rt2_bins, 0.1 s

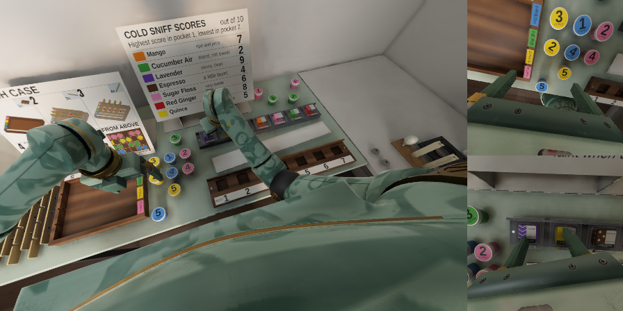R 510 -68 67, 32 4 -95, 27 -96 5, 69. L 341 201 142, 0 0 -100, 0 -100 0, 110. Base. Camera 127 -19 573, 44 -14 -89, -30 -95 0

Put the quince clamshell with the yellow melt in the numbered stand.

0 127 127 129 124 130 141 95 128 128 128 128 128 128 0 128 128 128
